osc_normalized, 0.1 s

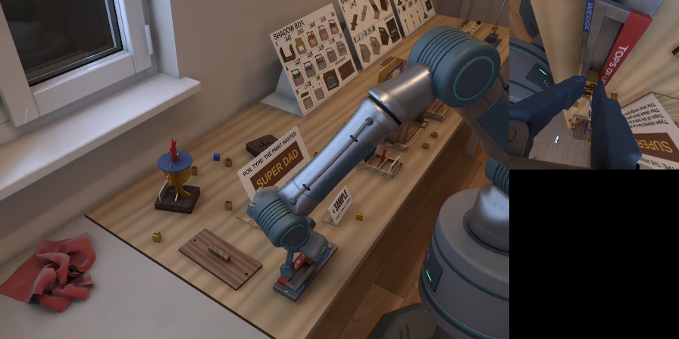R 477 160 45, -23 -51 -83, 89 -45 3, 15. Base. Camera 471 855 785, 15 -79 -60, -98 -18 -1

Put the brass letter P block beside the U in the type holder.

[0.000, 0.000, 0.000, 0.000, 0.000, 0.000, 1.00, 0.000, 0.000, 0.000]
